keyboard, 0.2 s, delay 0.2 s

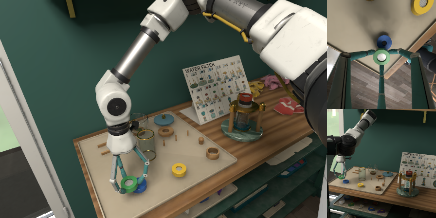R -141 507 466, 0 100 0, 60 0 -80, 49, tips 0 -29 199, 26 16 199, -28 17 199. Base. Camera 575, -3 47 88, 100 6 0

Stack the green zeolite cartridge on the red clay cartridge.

> d37 r16 w28 x16
